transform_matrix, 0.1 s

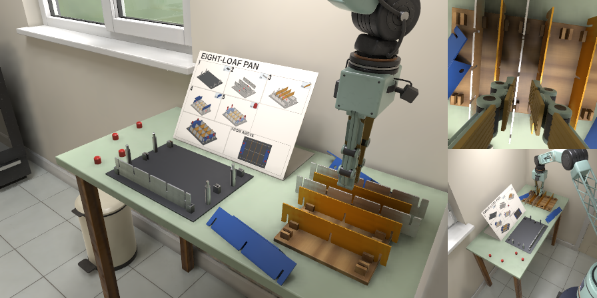R 806 -584 113, -2 2 -100, -100 -2 2, 24. Base. Camera 106 -791 542, 69 55 -47, 62 -78 -1
matrix: 0.019 -1.000 -0.015 0.806 -1.000 -0.019 0.017 -0.584 -0.017 0.015 -1.000 0.113; gripper: 0.024
base: 0.000 0.000 0.000

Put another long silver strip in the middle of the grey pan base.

matrix: 0.018 -1.000 -0.002 0.813 -1.000 -0.018 0.000 -0.598 0.000 0.002 -1.000 0.112
